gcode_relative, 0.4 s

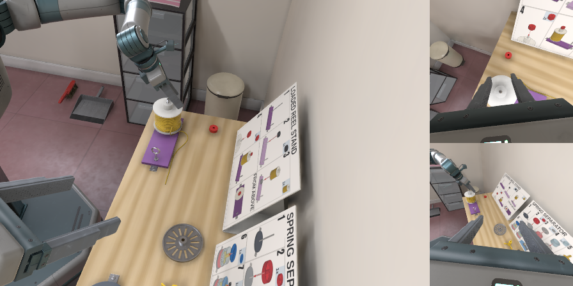R 523 -452 1221, 53 62 -57, 76 -65 0, 100. L 630 139 946, 47 14 -87, 32 -95 2, 53. Base. Camera 667 -726 1668, 9 68 -73, 99 -2 10

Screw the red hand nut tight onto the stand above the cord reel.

T1 G91 G1 X0.3 Y0.1 Z-0.1
T2 G91 G1 X49.2 Y2.4 Z-3.2 A-3.2 B7.5 C13.2 S50.3
